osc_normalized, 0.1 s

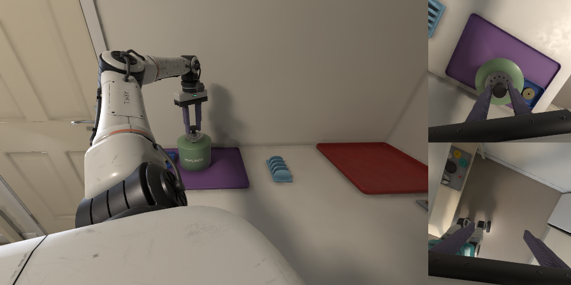R 372 -334 401, 0 0 -100, 0 -100 0, 128. L 203 766 183, 0 0 -100, -92 -39 0, 42. Base. Head 73 30. Camera 96 87 514, 25 83 -50, 96 -28 0

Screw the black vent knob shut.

[0.000, 0.000, 0.000, 0.000, 0.000, 0.000, -1.00, 0.000, 0.000, 0.000, 0.002, 0.007, 0.339, 0.34, 0.000, 0.000, 0.000, 0.000, 0.000]
